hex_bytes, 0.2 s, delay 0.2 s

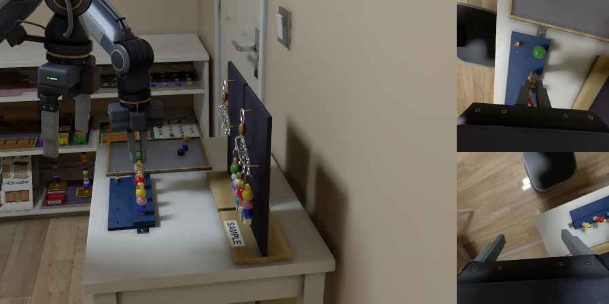R -251 326 855, -11 99 0, 14 2 99, 110. L -197 501 1185, 0 100 0, 96 0 28, 12. Base. Camera 594, 0 38 92, 100 0 0

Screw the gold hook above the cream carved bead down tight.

8008008008008008000008027FF805809800D28FFF800800800
